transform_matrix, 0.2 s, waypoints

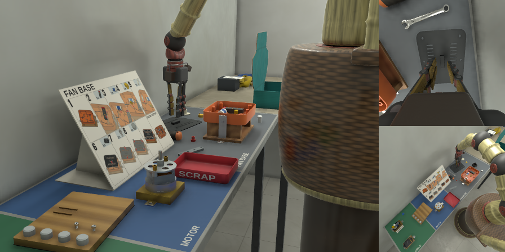R 719 -270 56, 0 0 -100, 100 -8 0, 30. Base. Camera -88 995 414, 49 -83 -27, -86 -51 0
matrix: 0.075 0.997 -0.002 0.719 0.997 -0.075 0.002 -0.270 0.002 -0.002 -1.000 0.056; gripper: 0.030
base: 0.000 0.000 0.000

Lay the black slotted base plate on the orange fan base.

matrix: 0.064 0.998 0.004 0.719 0.998 -0.064 -0.001 -0.270 -0.001 0.004 -1.000 0.053
